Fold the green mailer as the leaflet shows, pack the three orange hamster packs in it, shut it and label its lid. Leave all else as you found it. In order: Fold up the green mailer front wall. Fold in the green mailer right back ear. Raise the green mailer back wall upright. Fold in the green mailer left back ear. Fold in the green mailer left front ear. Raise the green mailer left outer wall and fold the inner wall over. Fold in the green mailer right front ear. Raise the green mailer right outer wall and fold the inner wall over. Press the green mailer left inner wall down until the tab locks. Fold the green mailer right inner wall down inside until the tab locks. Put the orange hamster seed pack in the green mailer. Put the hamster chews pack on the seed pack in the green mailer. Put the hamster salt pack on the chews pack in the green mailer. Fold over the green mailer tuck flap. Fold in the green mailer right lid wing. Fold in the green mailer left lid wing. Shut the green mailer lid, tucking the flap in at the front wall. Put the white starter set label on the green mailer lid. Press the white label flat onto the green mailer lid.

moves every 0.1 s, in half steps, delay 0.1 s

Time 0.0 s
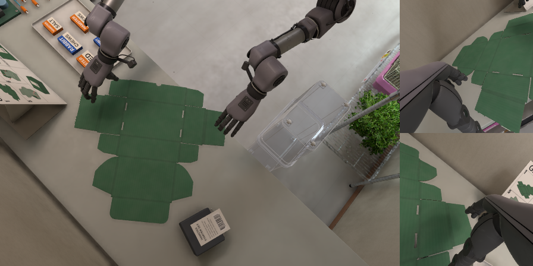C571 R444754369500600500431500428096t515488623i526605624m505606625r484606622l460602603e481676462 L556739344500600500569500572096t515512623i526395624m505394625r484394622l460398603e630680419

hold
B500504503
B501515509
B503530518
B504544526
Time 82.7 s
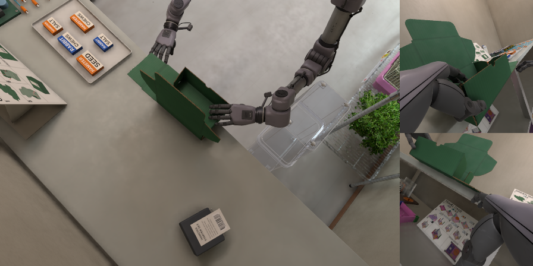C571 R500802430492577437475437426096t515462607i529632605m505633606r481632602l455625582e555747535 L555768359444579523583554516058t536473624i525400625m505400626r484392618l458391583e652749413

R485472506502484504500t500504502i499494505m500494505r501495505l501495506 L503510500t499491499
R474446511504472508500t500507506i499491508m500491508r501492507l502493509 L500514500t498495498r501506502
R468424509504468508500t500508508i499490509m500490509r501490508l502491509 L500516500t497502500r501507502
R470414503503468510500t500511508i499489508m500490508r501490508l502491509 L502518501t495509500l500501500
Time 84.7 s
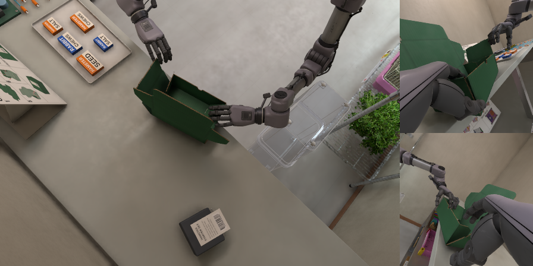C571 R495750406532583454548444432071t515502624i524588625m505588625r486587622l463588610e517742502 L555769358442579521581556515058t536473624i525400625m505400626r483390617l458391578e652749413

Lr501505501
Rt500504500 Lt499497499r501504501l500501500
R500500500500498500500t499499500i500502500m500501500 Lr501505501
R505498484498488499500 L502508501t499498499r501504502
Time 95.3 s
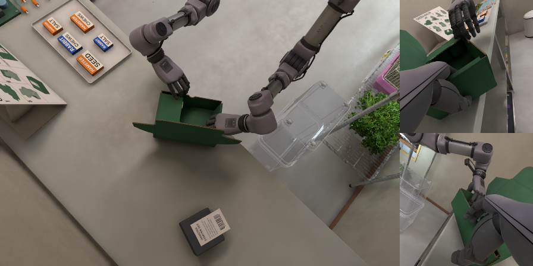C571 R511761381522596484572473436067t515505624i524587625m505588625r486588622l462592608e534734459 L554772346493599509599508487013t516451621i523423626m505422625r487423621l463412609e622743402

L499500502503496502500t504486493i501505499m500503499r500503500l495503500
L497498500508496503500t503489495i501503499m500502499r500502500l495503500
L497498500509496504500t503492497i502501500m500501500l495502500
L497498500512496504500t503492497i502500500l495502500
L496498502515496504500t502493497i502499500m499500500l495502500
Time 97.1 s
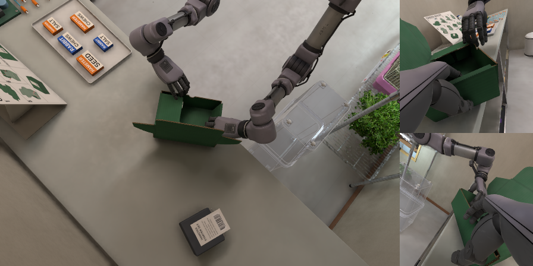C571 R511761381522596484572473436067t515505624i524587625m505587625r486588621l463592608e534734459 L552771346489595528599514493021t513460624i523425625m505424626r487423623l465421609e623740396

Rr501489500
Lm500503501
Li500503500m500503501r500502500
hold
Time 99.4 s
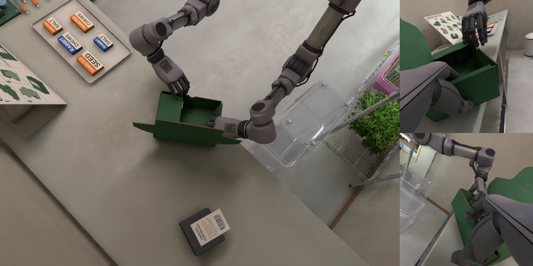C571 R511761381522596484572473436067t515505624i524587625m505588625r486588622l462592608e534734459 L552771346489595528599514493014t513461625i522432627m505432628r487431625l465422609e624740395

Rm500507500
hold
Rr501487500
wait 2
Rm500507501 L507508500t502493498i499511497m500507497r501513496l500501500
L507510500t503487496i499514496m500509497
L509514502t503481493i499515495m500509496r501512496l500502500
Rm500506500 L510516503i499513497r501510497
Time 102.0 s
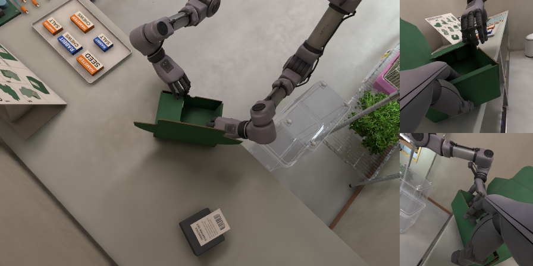C571 R511759381522597486572474436068t515505624i524587625m505589625r486587622l463592608e535734458 L551771346487595528599515493012t514462625i522436627m505434626r488434624l466425609e624741396

R499506504 L506496502497498498500
R500506503m500501500 L503496500496498499500t500500499i500499500m500499500r500499500l500499500
L497496498494500501500t500501500l500498500
Rr501491499 L496496499492500501500t500505499i500497499m500496499r500496499l499495500
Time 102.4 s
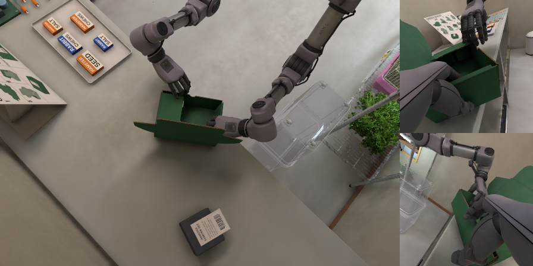C571 R511760381522597486572474436068t515505624i524587625m505589625r486587622l463592608e535734458 L552770347488596526599514494017t513464625i522434627m505432627r487432624l466424609e624741397

L492496501490502500500t501511499i501495498m500492498r499495499l499495500
Rm500501500 L490498503489502502500t502515499i501492498m500489498r499492498l498491500
L489498502489502502500i501491498m500491499r499493497l498491500
L492500501489502502500t501505500m500496500l499495500
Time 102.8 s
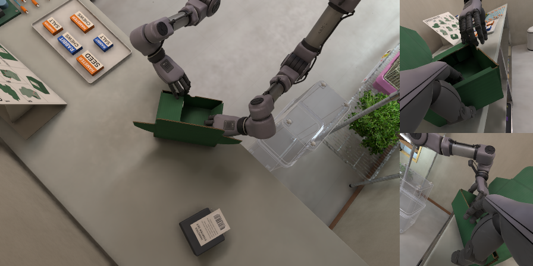C571 R511760381522596486572474436067t515505624i524587625m505588625r486587622l463592608e535734458 L550769346487597519599515492034t514475624i523427625m505424625r487425623l464417609e622742399

Rm500501501r501492499 L489498502489502502500i500498500m500501501r500498498
L492498501490502500500i500502501m500503501r500500499l500502500
Rl499503498 L494500501493502500500i500504501r500502501l501502500
Lm500502500r500504501l501502500
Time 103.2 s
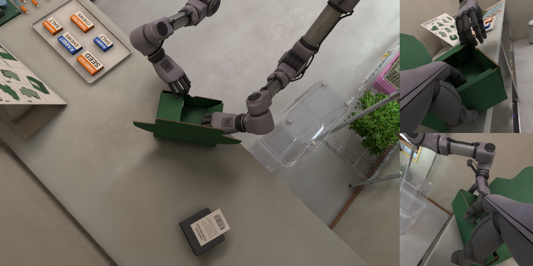C571 R511760381522596486572474436067t515505624i524587625m505588625r486587622l462592608e535734458 L548769346487598511598514489043t515480624i523422625m505421625r486421620l463412609e620742401

Rr501493499 L499500502r500505501l500502500
Li500499500m500504500r500501501l501503500
Rm500501501 Lt500496500i500503500m500502500r500503501l501506500
Rr501493500 Lt501487498i499507499m500504499r500505500l502508500
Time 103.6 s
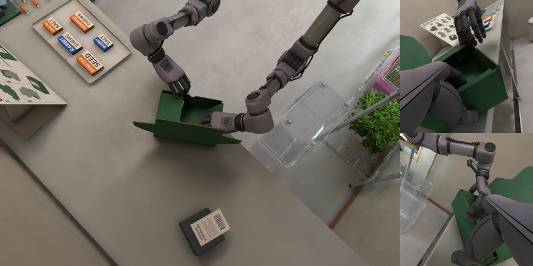C571 R511760381522596486572474436067t515505624i524587625m505588625r486587621l463592608e535734458 L548769346487599510598514488041t515480624i523424625m505423626r487424621l464416609e619742402

Lt501480495i499511498m500505498l502509500
Rr501494500 L497500500t501485497i500507499m500503499l502508500
L494498498t502491498i500505499m500503500r500503500l502507500
Rr500496499l500498501 L492496497t502497500i500502500r500504500l501506500
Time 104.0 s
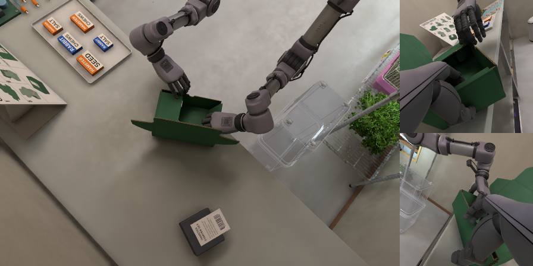C571 R511759381522596486572474436066t515505624i524587625m505586626r486585622l463592608e534734458 L548769346487599510598514488027t514472623i522431625m505428624r487429622l466426609e619742402

Rm500504500r500497499l501497501 Lt502498500i500501500m500501500
Rr500498499 Lt502499500i500499500m500499500r500501500
Rm500505500l501497501 Lt501499500r500501500
Rr500499500 Lt501500500i500498501m500498501
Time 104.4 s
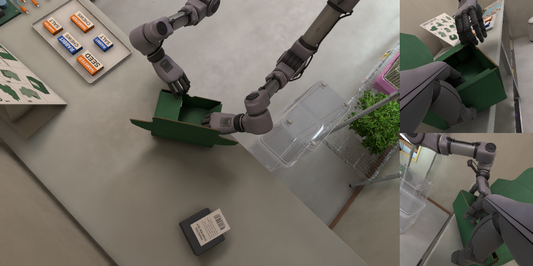C571 R511760381522596486572474436066t515505624i524587625m505586625r486585621l463590609e534734458 L547769345487599510598514488030t515475624i522431625m505429624r487431622l468432609e619742401

Rl501496501
Ri499493500m500492500r500499500 Lt501500500
Ri499490500m500489500
Rm500491500l500498501
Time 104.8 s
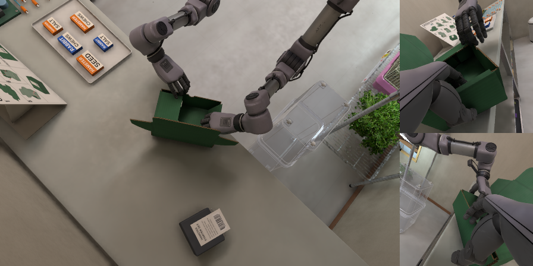C571 R511760381522596486572474436065t515505624i524586625m505586625r486585622l463589609e535734458 L547769345487599510598514488034t515477624i523429626m505428625r487430622l468432609e619742401

Rm500496500 Li500499500
Ri500499500
hold
Lt500500499
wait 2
Lt500501501i500499500m500499500r500496499l499494500
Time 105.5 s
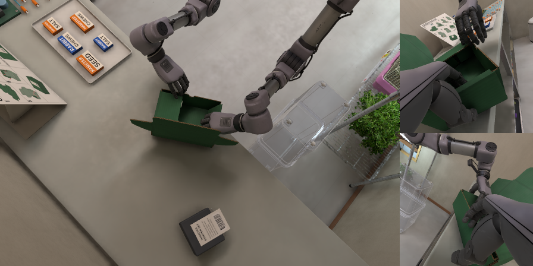C571 R511760381522597486572474436057t515505624i523578625m505576625r486585622l463589609e535734458 L547769345487599510598514488035t515478624i523428626m505428625r487430622l468432609e619742401

hold
hold
Rr500499500l500499500 Lt500501500i500499500
hold
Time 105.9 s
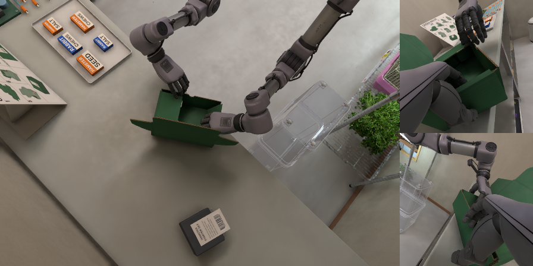C571 R511760381522597486572474436057t515505624i523578625m505576625r486585622l463589609e535734458 L547769345487599510598514488037t515479625i523427626m505426626r487426621l466427609e619742401

R500500500510504490500
R499498502518506479500
R499498502520508473500l499502499
R499496502521508471500r500499500
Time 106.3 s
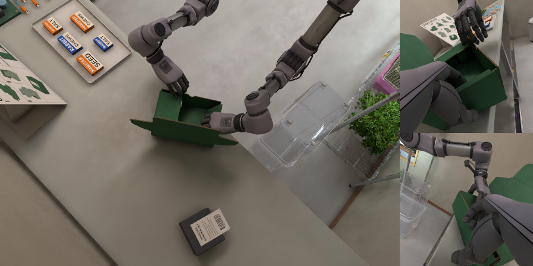C571 R511759381529595491569473433057t515505624i523578625m505576625r486585622l464587610e532732457 L547769345487599510598514488038t515479624i523427626m505426626r487426621l466426609e619742401

R500496503523508469500
R499498502521508471500r500498500l499502499
R499498502521508471500l499502499 Lm500501499
R499498502519508472500l499502499
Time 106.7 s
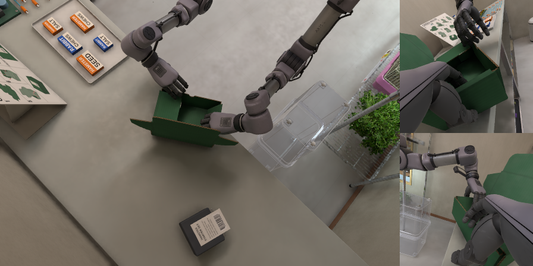C571 R512758381548588502559470425057t515505624i523578625m505576625r486585622l463588609e526729456 L547769345487599510598514488038t515479624i523427626m505426626r487426621l466426609e619742401

R497500500512504481500l499502499
R499502502506502492500r500498500l499502499 Lm500502500
Rl499502499
Rl498503499
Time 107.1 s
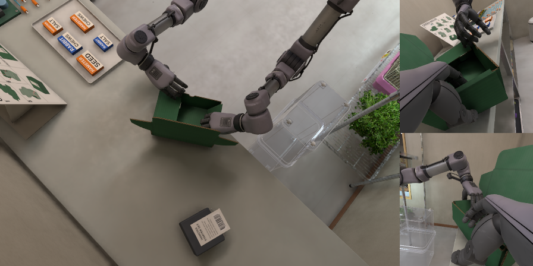C571 R512757381560580508552469421057t515505624i523578625m505576625r486585622l463588609e522726455 L547769345487599510598514488038t515479624i523427626m505426625r487426621l466426609e619742401

Rl498503499
Rl498502499 Lt500498500i500503500m500501500r500501500l500501500
R500498500l499501500 L502504501499506502500t500495500i499506500m500499500r500504500l501505500
R500494500l499501500 L502508504499510502500i499506500
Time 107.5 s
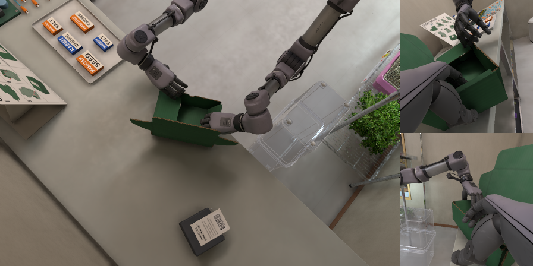C571 R512757381560580508552469420057t515505624i523578625m505576625r486585622l463589609e522726455 L547769346487599510598515487036t515478624i523428626m505427625r487426621l466427609e619742401

R501492498r500497500l499501499 L505510504498508499500t500495500i500501500r500504500l501505500
R500490497l499500500 L503508502t501495499i500504499m500502500r501506500l501504500
R498490499l499501500 L504508501500502497500t502483495i499511497m500506499
R500492500r500502500l500498501 L507508500t503472489i499518494m500509497r500503499
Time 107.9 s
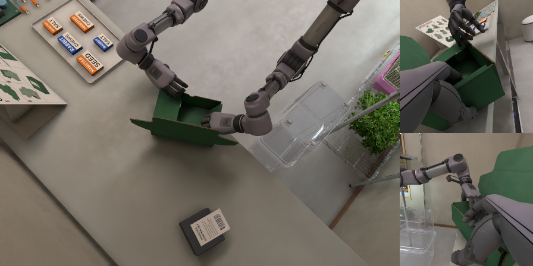C571 R512755381560580508552469420057t515505624i523578625m505576625r486583622l463589609e522726455 L547770346487599509597514483029t515473624i522432625m505427625r487432621l468433609e619742401

L507506500500500497500t503470488i499517494m500508497r500504499
L504502501i499517494m500507498
L504502498t503480492i498519494r500503499l501503500
L506502499t503479491i498520493m500505499r500504499l501504500
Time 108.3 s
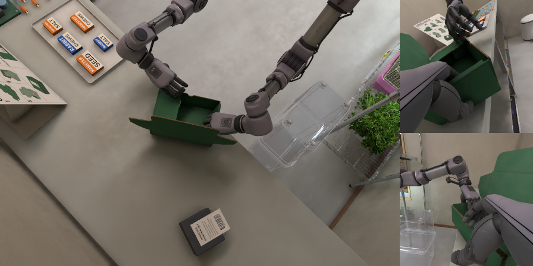C571 R512754381560580508552469420057t515505624i523578625m505576625r486585622l464587610e522725455 L549772346489599509598512482011t515462621i522437624m505435623r488435621l468434609e619742401

L508502499500500497500t503478491m500506499l501504500
L508504499t503477490i498521492m500506499
L508506499
L508506499500500497500
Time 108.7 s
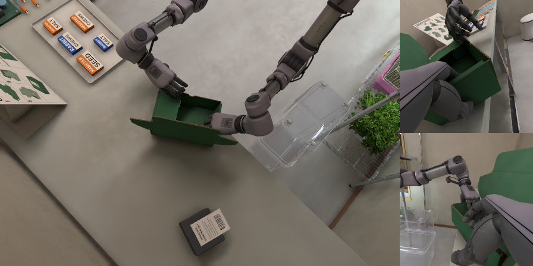C571 R512754381560580508552469420057t515505624i523578625m505576625r486585622l463587610e522725455 L549771346490599509598512482010t515462622i522438625m505437624r488436621l469437610e620742400

L508506499t504476490m500506498l500503499
hold
hold
Lt503476489r500503499l499502500
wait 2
L506506499512496501500t503480492i499517495l499502499
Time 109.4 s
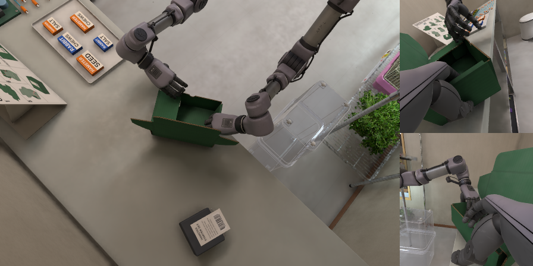C571 R512754381560580508552469420057t515505624i523578625m505576625r486585622l463587610e522725455 L550771345490599509598511482010t515462622i522438625m505437624r488436621l469437610e620742400

L506506499524494501500t502485494i499514496m500505498l499502499
L504506501529494501500t502488496i499512497m500504499r500502500l499501500
L503508502527494500500t502490497i499510497m500503499r500501500l499500500
L504512505517494500500t502491497i499511496m500502499l499500500
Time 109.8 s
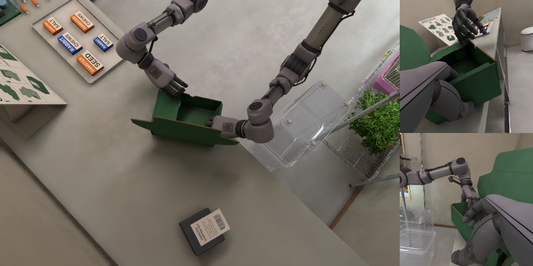C571 R512754381560580508552469420057t515505624i523578625m505576625r486585622l464587610e522725455 L550771345488596524598515487011t514463623i522438626m505437624r488436621l468436609e621740396

L505514506t502492498i499510496l499501500
L506518509t502493498i499509497m500501500l499501500
L506522509t502494498i500508497l499501500
L506524509l499501500
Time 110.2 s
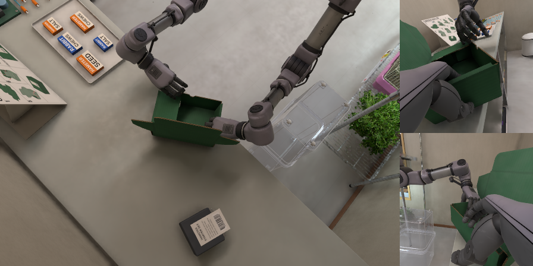C571 R512754381560580508552469420057t515505624i523578625m505576625r486585622l463587610e522725455 L550772346488595527598516489012t515465623i522439625m505437623r488436621l468435609e622740395

L506526512t501494499i500507498l499501500
Lt501491497m500500501r500500501
L507524510507500498500
R502502504 Lt501491497r500501500
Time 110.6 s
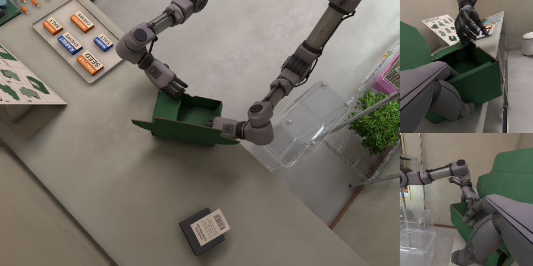C571 R512754380560580508552469420057t515505624i523578625m505576625r486585622l464587610e522725455 L550772346487596526598516489012t515465623i522439625m505437624r488436621l468435609e622740395

Lt501492498i499506498
Lr500502499
hold
L506524512
L506526512
L508530513
L506534515
L508536516
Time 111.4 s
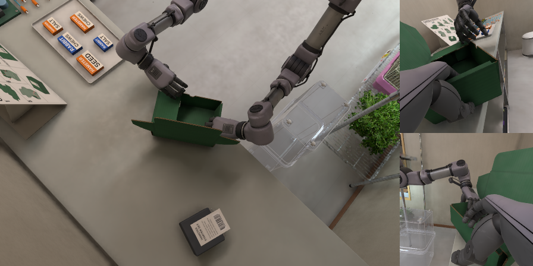C571 R512754380560580508552469420057t515505624i523578625m505576625r486585622l464587610e522725455 L550772346487596526598517489012t515465623i522439625m505437625r488437621l468435609e622740396

hold
hold
hold
R502482504t500502500i501508500m500509500r500501500
R500462503500502500500t500499500i501512500m500513500r500504500l499503499
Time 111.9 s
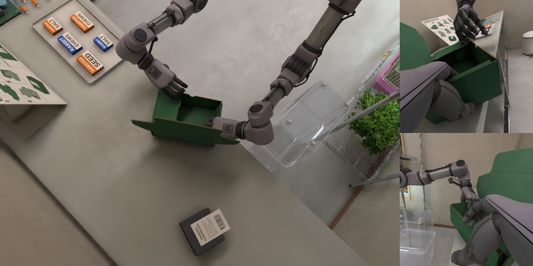C571 R512754380560580508552469420057t515505624i523578625m505576625r486585622l464587610e522725455 L550772346487596525598517489013t516465623i522439625m505437625r488437621l468436609e623740396

R498456503497514500500t500495500i501513500m500514500r499508500l499506498
R495464506493528502500t500492500i501510500m500511500r499511499l498507497
R494478508489540504500r499509499l499505498
R492490507486546502500r500503500
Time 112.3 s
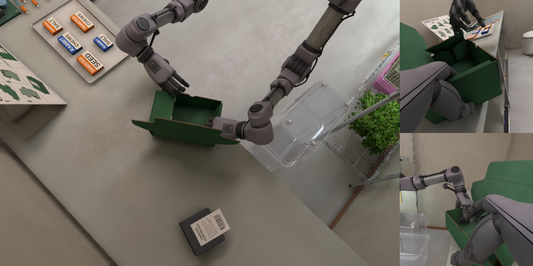C571 R511745379559581499544467416076t515501624i525592626m505592625r485593622l463592608e523729458 L550773346487596525598517489013t516465623i522439625m505437625r488437621l468436609e623740396

R489498502486548502500i500501500l500501500
R483502492485548504500
R477504481485548504500
R471506476485548504500
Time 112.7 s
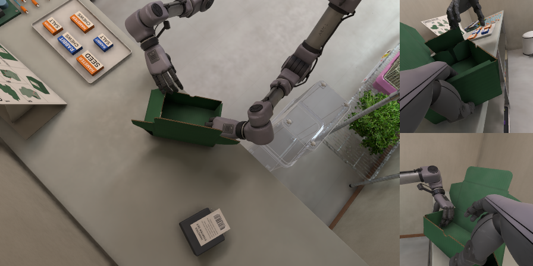C571 R508744377551581470513458410082t515498624i525595626m505595625r485596622l462595607e531739469 L550773346487596525598517489013t516465623i522439625m505437625r488437621l468436609e623740396

R472506477488542503500
R477508481490532503500
R487506490495518504500
hold
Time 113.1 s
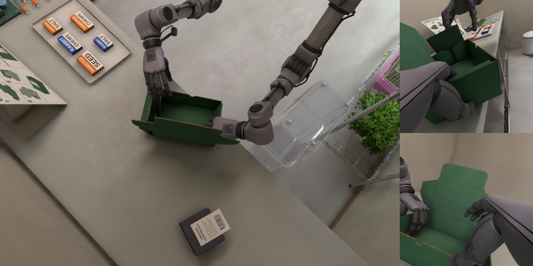C571 R501744370537578449487450414082t515498624i525595626m505595625r485596622l462594607e539742471 L550773346487596525598517489013t516465623i522439625m505436625r488437621l468436609e623740396

hold
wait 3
R502504507
R503506510
hold
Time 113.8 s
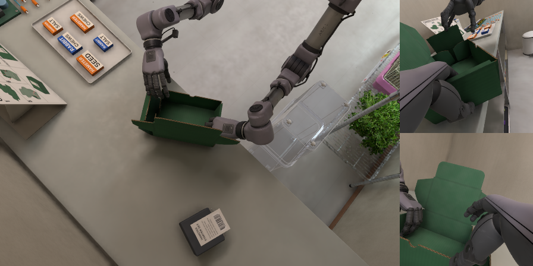C571 R500744370535578447486449415082t515498624i525595626m505595625r485596622l462595607e541743470 L550773346487596525598517489013t516465623i522439625m505436625r488437621l468436609e623740396

hold
hold
R516504502499488502500
R533506499497476508500
R545512496494468511500
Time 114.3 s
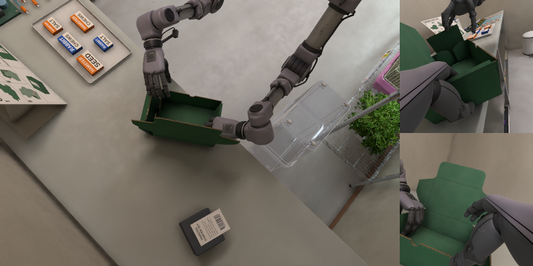C571 R502745370536577448489448415082t515498624i525595626m505595625r485596622l462594607e540743470 L550773346487596525598517489013t516465623i522439625m505436625r488437621l468436609e623740396

R556518495493460512500
R558522493493458512500
R555526493493460512500
R548530496494464511500
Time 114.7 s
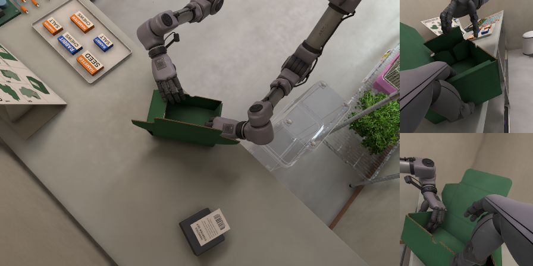C571 R513748368542579455517445419082t515498624i525595626m505595625r485596622l462594607e540740466 L550773346487596525598517489013t516465623i522439625m505436625r488437621l468436609e623740396

R540530497497470508500
R525522493499482504500
R512512491
R502506491
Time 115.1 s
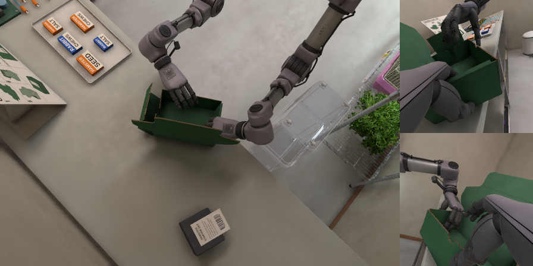C571 R521753366546580462538444426082t515498624i525595626m505595625r485596622l462594607e539737461 L550773346487596525598517489013t516465623i522439625m505436625r488437621l468436609e623740396

R500502493
R499502494
R500502497t500501500
Rt499502500
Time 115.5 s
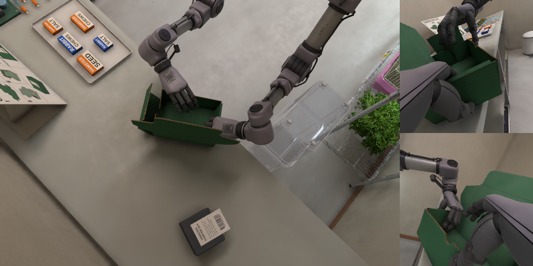C571 R521754363546580463538444426084t516496624i525595626m505595625r485596622l462594607e539736459 L550773346487596525598517489013t516465623i522439625m505436625r488437621l468436609e623740396

Rt498504500
hold
R502502504t498505501
hold
Rt497506501
hold
R502502501t497506501 L508532516
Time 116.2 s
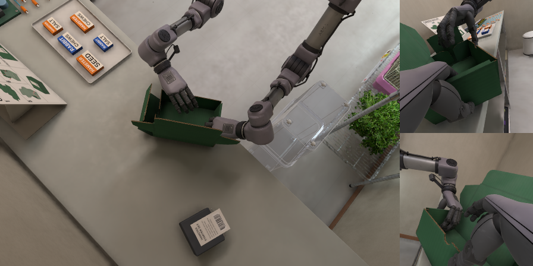C571 R520754362546581463538444426084t516496624i525595626m505595625r485596622l462594607e538735459 L550773346486596525598517489013t516465623i522438625m505436625r488437621l468436609e623740396

R502500497t498506501 L506528515
R501500496t498507501 L508524513
R501500496t498508501 L507522510
R504502495 L507520510
